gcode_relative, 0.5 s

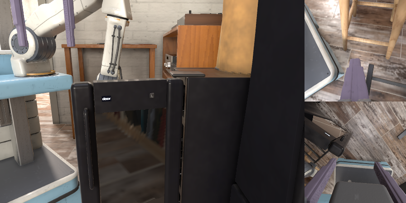R 600 108 712, 0 0 -100, 0 -100 0, 80. L 375 368 388, -52 23 -82, 46 89 -5, 0. Camera 1045 -68 701, -66 71 -25, 73 68 0

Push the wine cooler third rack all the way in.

T2 G91 G1 X29.6 Y-34.3 Z-28.9 A-3.0 B-4.3 C-7.7 S0.1
